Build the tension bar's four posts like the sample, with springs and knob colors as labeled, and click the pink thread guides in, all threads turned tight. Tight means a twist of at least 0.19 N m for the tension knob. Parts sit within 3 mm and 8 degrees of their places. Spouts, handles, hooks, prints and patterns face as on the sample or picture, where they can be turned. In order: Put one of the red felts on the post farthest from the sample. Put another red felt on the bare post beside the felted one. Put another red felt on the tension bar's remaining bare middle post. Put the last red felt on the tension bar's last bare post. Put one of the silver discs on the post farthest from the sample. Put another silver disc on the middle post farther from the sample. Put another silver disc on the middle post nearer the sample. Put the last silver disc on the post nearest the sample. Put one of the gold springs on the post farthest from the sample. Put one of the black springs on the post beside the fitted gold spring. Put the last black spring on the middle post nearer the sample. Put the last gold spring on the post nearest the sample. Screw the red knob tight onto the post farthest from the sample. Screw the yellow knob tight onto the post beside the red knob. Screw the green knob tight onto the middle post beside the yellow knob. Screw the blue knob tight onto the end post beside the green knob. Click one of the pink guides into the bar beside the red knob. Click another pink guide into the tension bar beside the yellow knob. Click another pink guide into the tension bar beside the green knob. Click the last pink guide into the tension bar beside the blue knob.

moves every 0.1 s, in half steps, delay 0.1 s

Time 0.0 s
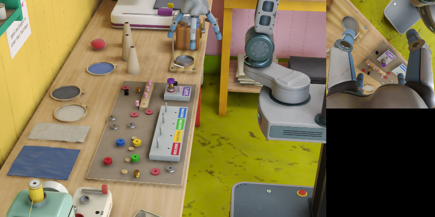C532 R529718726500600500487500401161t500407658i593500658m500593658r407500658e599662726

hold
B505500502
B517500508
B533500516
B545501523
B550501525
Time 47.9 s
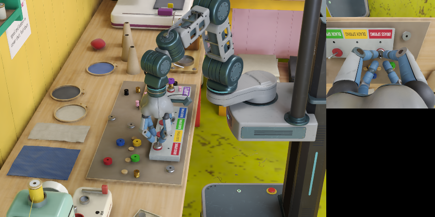C532 R495749608500600500421500439028t500476658i524500658m500523658r477500658e539665661

R535466419
R540488410
R534510423
R523520446
R510514474
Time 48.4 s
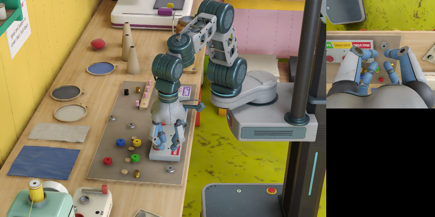C532 R503747588500600501421500439030t500475657i525500658m500525658r475500658e541668648

hold
R500500500
hold
hold
R500526500
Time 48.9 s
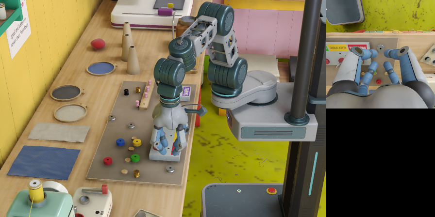C532 R504748587500600500421500439031t500475657i525500658m500525658r475500658e541668647

R500554500
R500570500
R499570502
R501554503
R500534500
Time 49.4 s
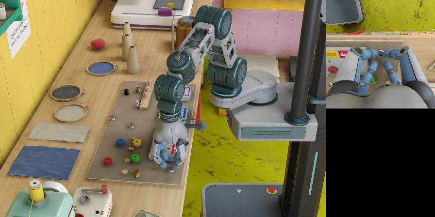C532 R503763587500600500421500439031t500475657i525500658m500525658r475500658e538671644

R500516500
hold
hold
Rt500504501i495500500m500494500r505500500
hold
Rt500505500i495500500m500494500r505500500
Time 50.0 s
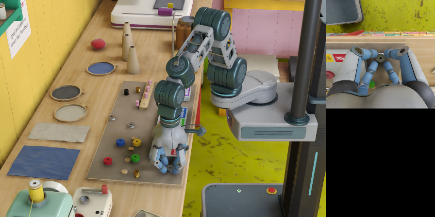C532 R503765587500600500421500439026t500477658i523500658m500523658r477500658e538671643

Rt500506500i494500500m500494500r505500500
Rt500506500i494500500m500494500r505500500
Rt500500499i499500500m500499500r505500500
Rt500506497i491500496m500490495r508500496
Ri492500495
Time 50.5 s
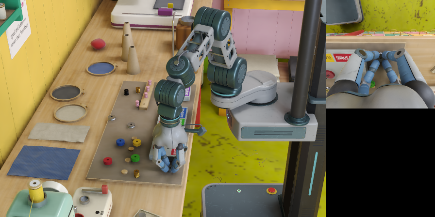C532 R503765587500600500421500439017t500482658i518500658m500518659r483500658e538671644

Rt500506498i491500496m500490495r507500496
Rt500504498i494500497m500494497r505500497
Rt500504498i493500497m500492497r506500497
Rt500505498i492500496m500491496r508500496
Rt500506497i491500495m500490495
Rt500507497i489500495m500489494r510500495
R501494504i488500494m500488493r511500494
R500480508t500508496i487500493m500487493r512500494
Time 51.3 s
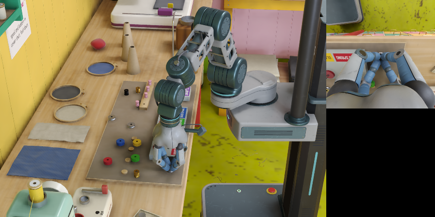C532 R503765587500600500421500439008t500486656i514500656m500513656r487500656e538671644

R495460524t500509495i486500492m500486492r513500493
R490448545t500510495i485500491m500484491r515500492
R488448567
R485452581t500511494i483500490m500482489r517500490
R484458585t500512493i482500489m500481488r518500489
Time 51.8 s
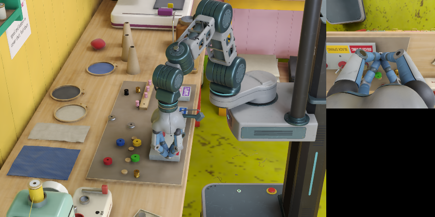C532 R501754598500600500421500439008t500486656i514500656m500512656r487500656e541665657

R486464588t500513493i481500488m500480488r519500488
R485472590t500513492i480500487m500479487r520500487
R482478591
R484490579
R488506559
